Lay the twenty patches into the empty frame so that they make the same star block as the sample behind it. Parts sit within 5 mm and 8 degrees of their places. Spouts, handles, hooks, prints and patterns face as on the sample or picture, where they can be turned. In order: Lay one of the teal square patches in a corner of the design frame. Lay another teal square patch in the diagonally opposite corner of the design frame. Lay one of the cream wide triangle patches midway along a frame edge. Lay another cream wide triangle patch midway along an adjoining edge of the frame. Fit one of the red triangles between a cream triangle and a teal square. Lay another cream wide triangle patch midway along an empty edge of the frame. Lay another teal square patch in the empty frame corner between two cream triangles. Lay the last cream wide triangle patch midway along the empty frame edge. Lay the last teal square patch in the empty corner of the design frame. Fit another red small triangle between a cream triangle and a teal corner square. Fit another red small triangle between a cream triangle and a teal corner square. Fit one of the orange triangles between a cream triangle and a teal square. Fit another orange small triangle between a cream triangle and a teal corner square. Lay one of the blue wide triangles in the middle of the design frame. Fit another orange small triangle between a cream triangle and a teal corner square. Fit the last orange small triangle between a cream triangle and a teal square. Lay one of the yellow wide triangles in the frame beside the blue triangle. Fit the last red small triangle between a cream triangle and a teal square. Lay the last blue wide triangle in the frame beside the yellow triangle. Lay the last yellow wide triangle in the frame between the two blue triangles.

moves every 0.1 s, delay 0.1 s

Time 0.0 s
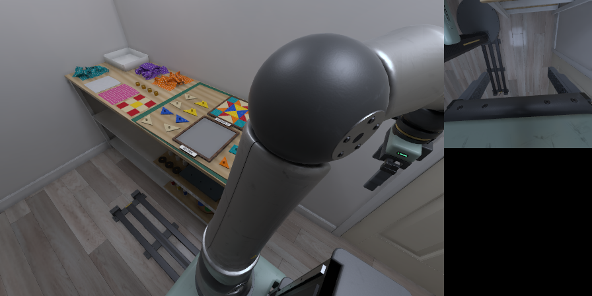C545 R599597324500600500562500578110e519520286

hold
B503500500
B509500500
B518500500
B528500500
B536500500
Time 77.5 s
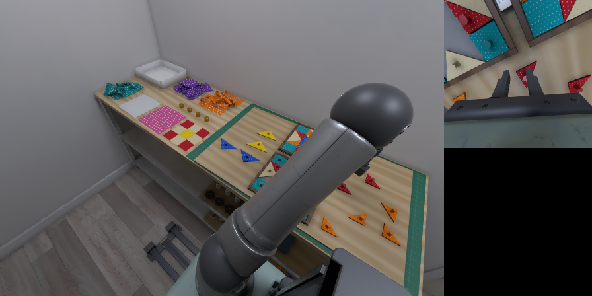C545 R618654355500600500586500551030e558543311

R506508498
hold
R500501500
hold
hold
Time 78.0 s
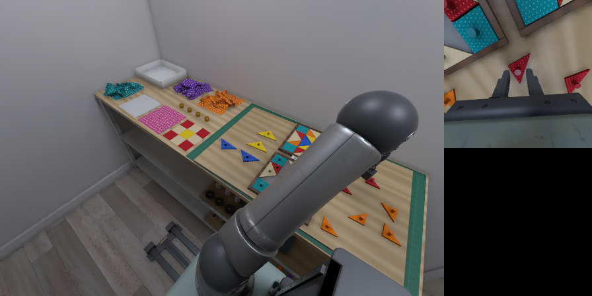C545 R622656353500600500586500551030e561546311

R500506500
R500512500
R500512500
R499508500
R500504500
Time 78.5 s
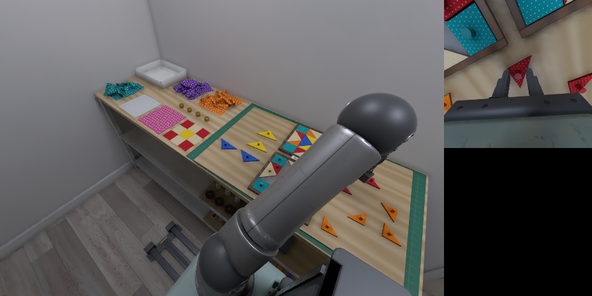C545 R622660353500600500586500551030e562547311

hold
hold
R500500500500500500470
hold
hold
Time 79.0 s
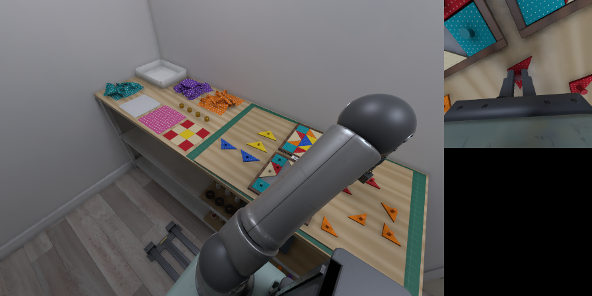C545 R622661353500600500586500551012e563548312

hold
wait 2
R494492498
R486484496500501500500
R473479492
R464479489500502500500
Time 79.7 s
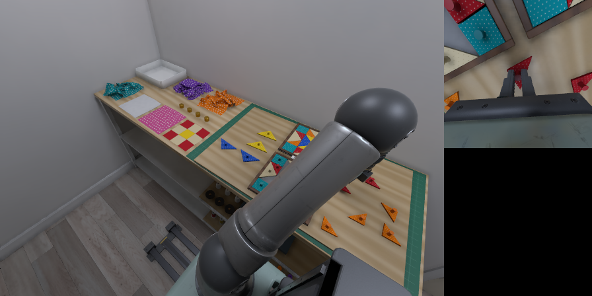C545 R616655351500600500586500550012e556542309

R457485486
R455495486500502501500
R454500486500502501500
R454500486
R456500486499502500500
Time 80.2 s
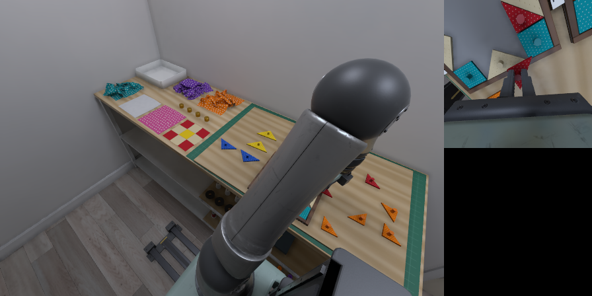C545 R594651344500600501588499547012e543531304

R461502488
R471507491500501501500
R482512494
R492512497
R497509499
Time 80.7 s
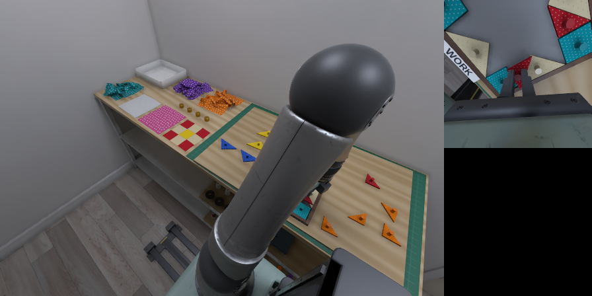C545 R578655340500600500589500546012e533527301

hold
R501501500
hold
hold
R500501501
R500502501
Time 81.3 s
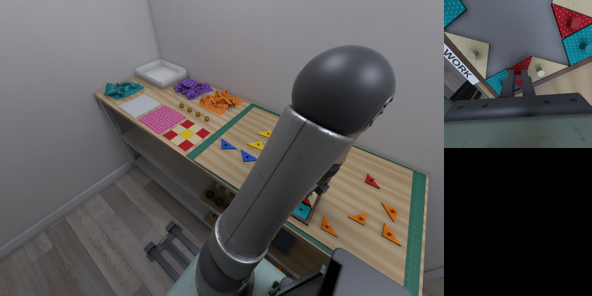C545 R577656339500600500589500546012e535527302

R500504500
R500506500500501500500
R501505499e506502499
R502503498
hold
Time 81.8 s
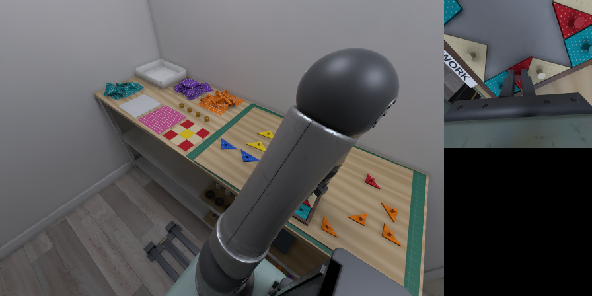C545 R578659339500600500589500545012e537528302

R500501500
hold
hold
R500500500500500500518
hold
hold
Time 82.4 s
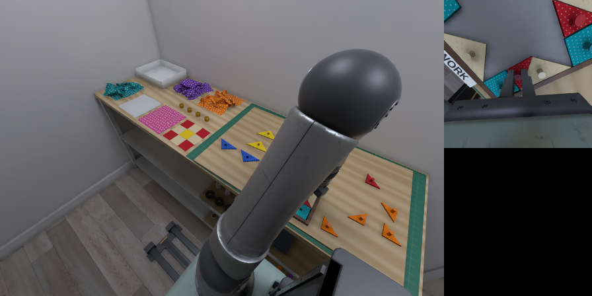C545 R578659339500600500589500545023e537528302

hold
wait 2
R501491500
R503484498
R511486494
R522492489
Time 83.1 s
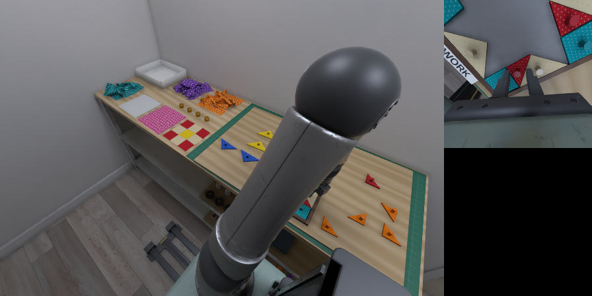C545 R578655339500600500589500545030e535527300

R535497483
R544499478
R549500476
R549500475
R549500474
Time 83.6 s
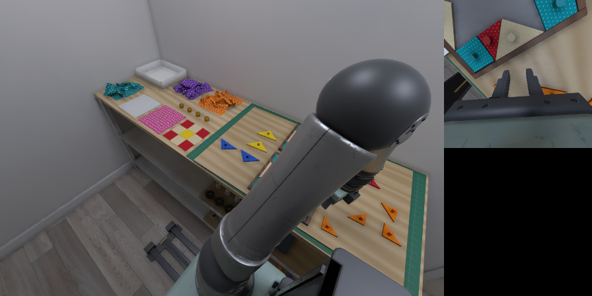C545 R598653329499600500589500545030e543530297

R549500475
R550500475
R549501476
R547502477e527518489
R543503478
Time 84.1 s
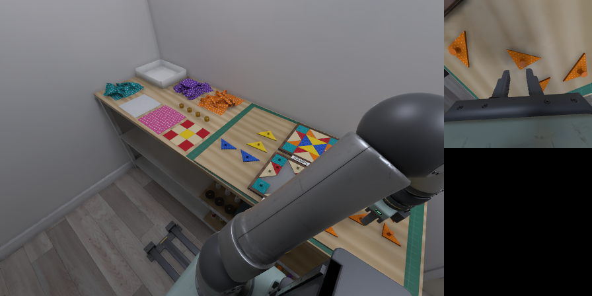C545 R625653315499600500589500545030e558538294

R532505483
R520507490
R509505496
hold
hold
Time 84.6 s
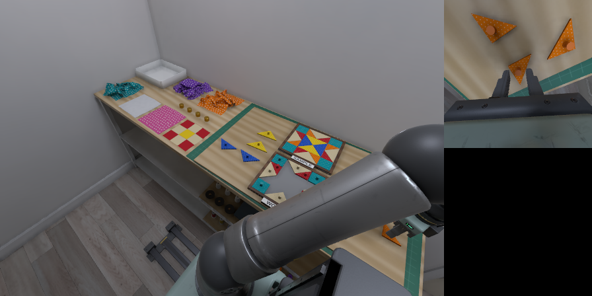C545 R640656307499600500589500545030e568545290

R500505500
R500511500
R500512501
R500509501
R500504500
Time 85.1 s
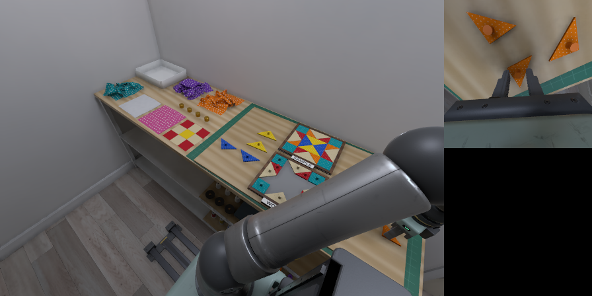C545 R640660307500600500589500545030e570547290

hold
hold
R500500500500500500470
hold
hold
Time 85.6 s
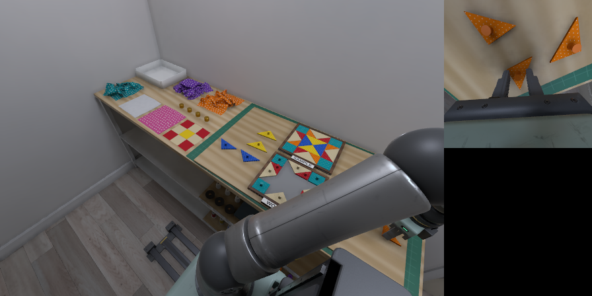C545 R640660307500600500589500545029e570547290

hold
hold
hold
R495492504500504500500
R489484510500509500500
R480479519500516500500
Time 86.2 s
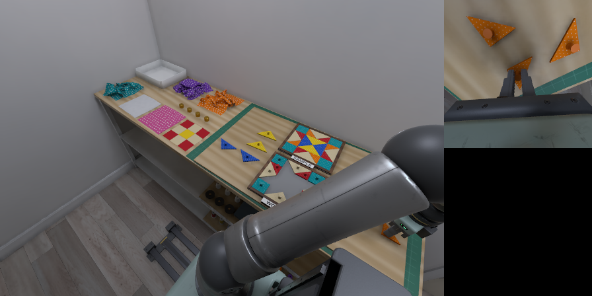C545 R638658308500600500591500541012e569546291

R473479525500523500500
R467486529500528500500
R466495531500530501500
R466499532500530501500
R465500532500530500500
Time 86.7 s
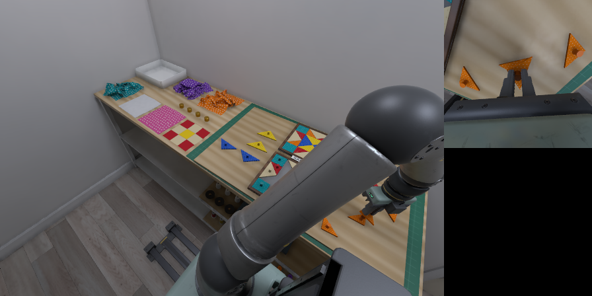C545 R623651323500600500600500494012e556538299

R464500532500530500500
R465500531500530501500
R466500531500530501500
R466500532500530500500
R465501532500530500500
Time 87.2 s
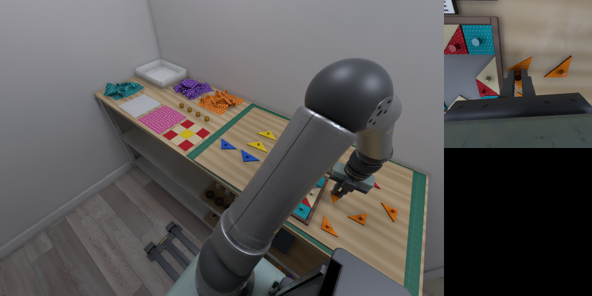C545 R602651343500600500577500436012e541533311

R467502530500529500500e482498513
R474507524500523500500e489500511
R481511517500517501500
R489512510500510501500
R496509504
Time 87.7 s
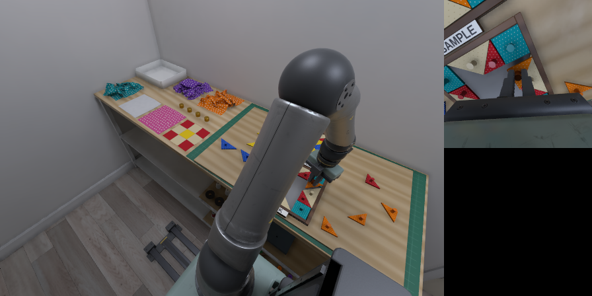C545 R589655354500600500548500412012e535533317

R500505500
hold
R500500500
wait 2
R500503500
R500507500
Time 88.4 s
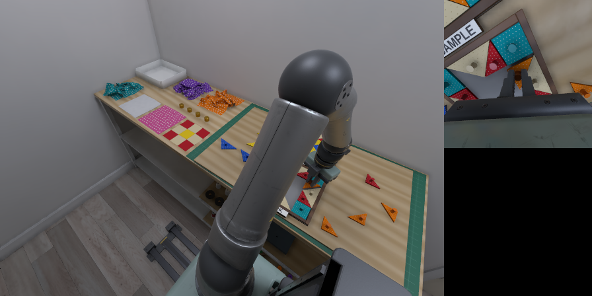C545 R589656354500600500547500412012e536534319

R501507500
R502505499
hold
hold
hold
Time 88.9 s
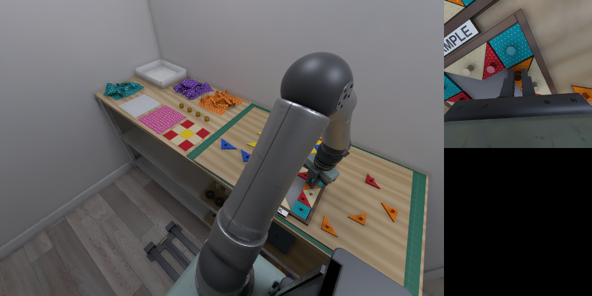C545 R589659354500600500547500412012e537535320

hold
R500500500500501500518
hold
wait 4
R500492500
R501484499
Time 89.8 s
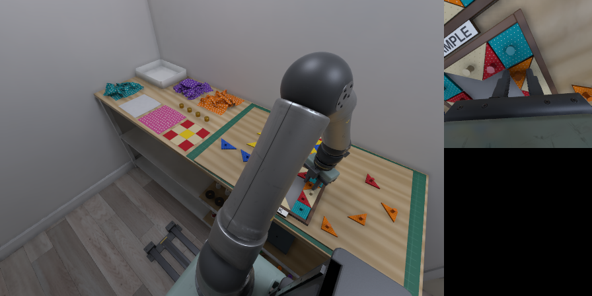C545 R589659354500600500547500412030e536535319

R505485495500498499500
R511491490500496500500
R520496480500493500500
R528499472500490500500
R532500468500488500500
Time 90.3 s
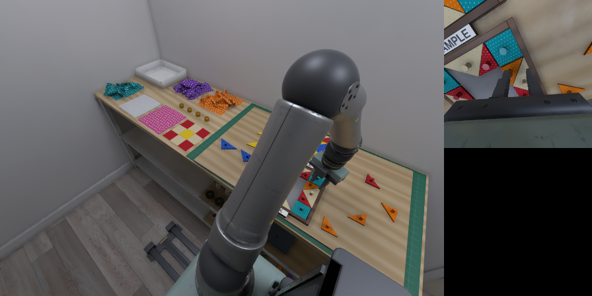C545 R594653349500600500552500415030e537533315

R535501466500487500500
R536500465500487500500
R535500466500487500500
R533501467500488500500
R530503470500489500500
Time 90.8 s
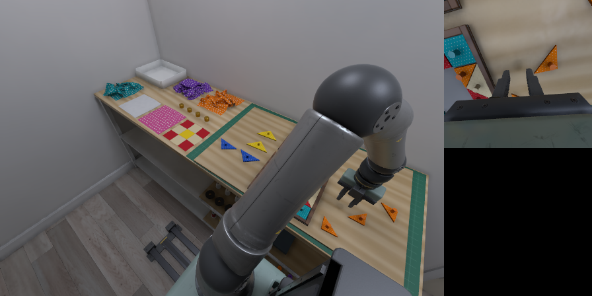C545 R613653331500600500571500430030e548536308

R522506478500492499500
R514507487500495499500
R507504494
hold
R500500500
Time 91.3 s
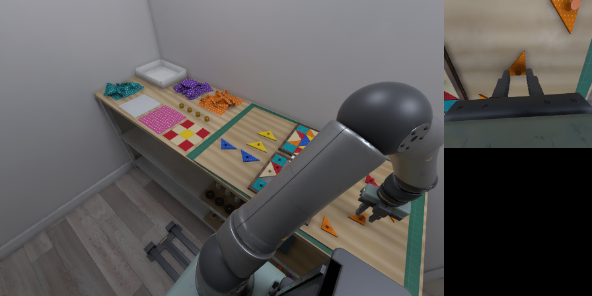C545 R623656320500600500580500440030e555539304

hold
R500501500
R499506500
R499511500
R500511500
R500509500
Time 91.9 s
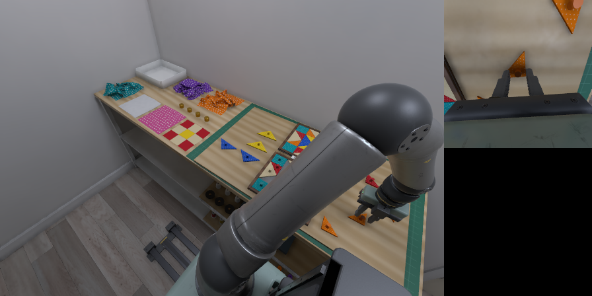C545 R623659320500600500580500439030e557540305

hold
hold
R500500500500500500470
hold
hold
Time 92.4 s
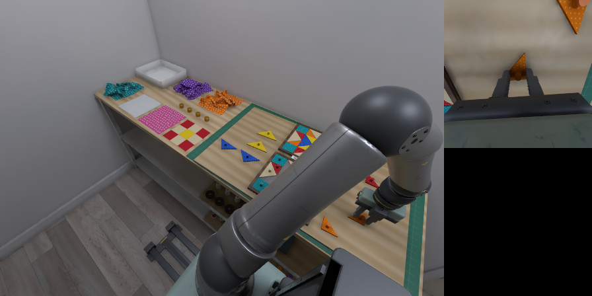C545 R623661320500600500580500439029e558541305

hold
hold
hold
R494492503
R486484508
R473479515
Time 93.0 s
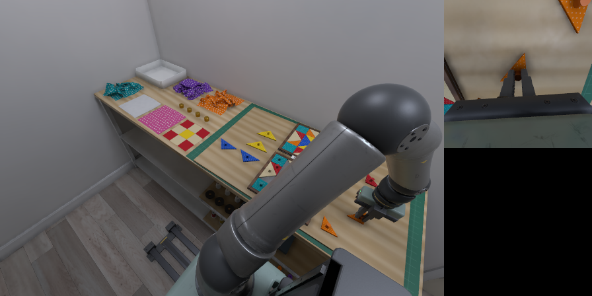C545 R621658321500600500580500439012e556540305

R462479521
R456486524e469483499
R454495525e473487500
R453499526e475490502
R452500526
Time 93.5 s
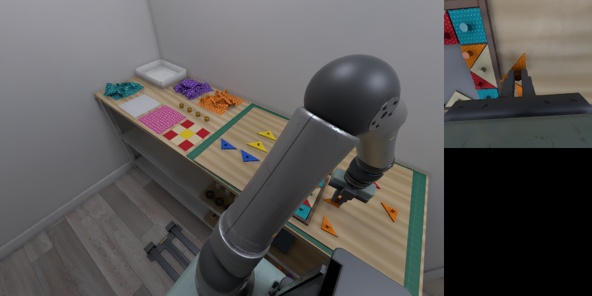C545 R600651333501600500580500439012e541531306

R452500526500501501500
R453500526
R453500526
R453500525
R453501525
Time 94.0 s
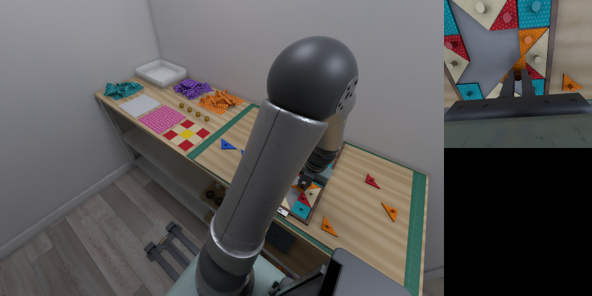C545 R573651348500600500579500439012e528527307

R454502525500501500500
R459507523
R465512519
R478512513
R489509506
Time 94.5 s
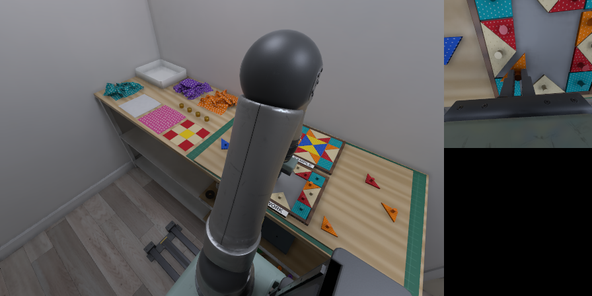C545 R552655360500600500578500438012e519526311

hold
hold
R500500500
hold
hold
R501503500
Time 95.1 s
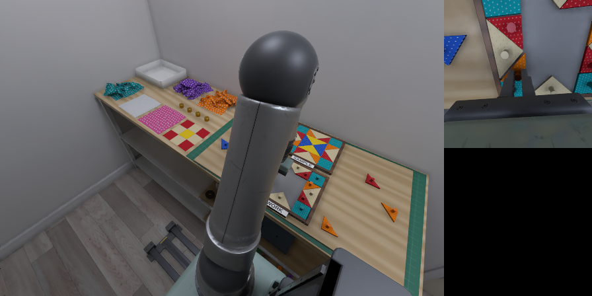C545 R550656361500600500578500438012e519527314

R501507501
R499507501
R498504502
hold
hold
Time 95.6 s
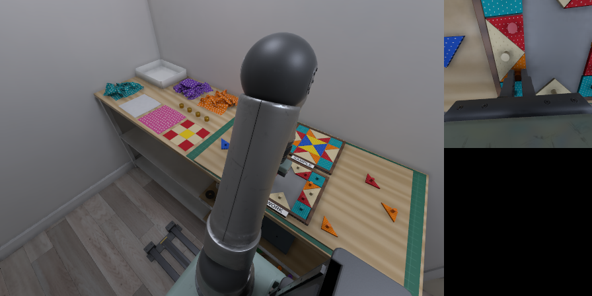C545 R550659362500600500578500438012e520528316

R500500500
hold
R500500500500500500518
hold
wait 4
R500492500
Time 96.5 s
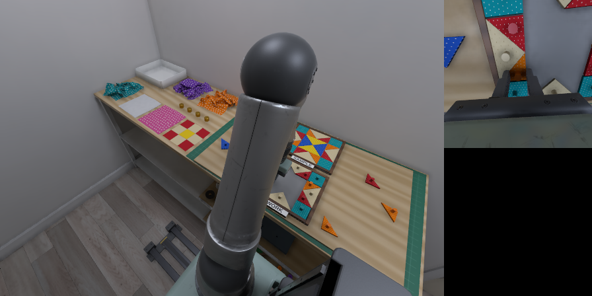C545 R550659362500600500578500438030e520528316

R499484502
R494485509500498500500
R490491518500497500500
R484497527500496500500e499504510
R479499533500495500500
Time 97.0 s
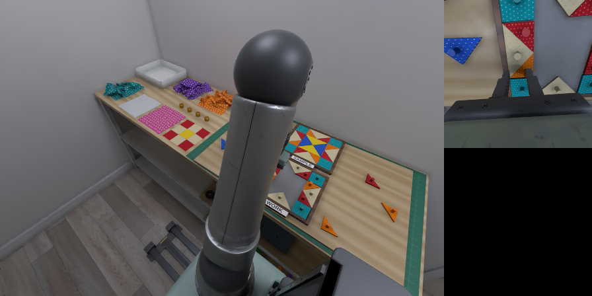C545 R545653369500600500581500441030e518527315

R477500537500494500500
R476501538500494500500
R478502536500494500500
R480502533500494500500
R485505525500496500500
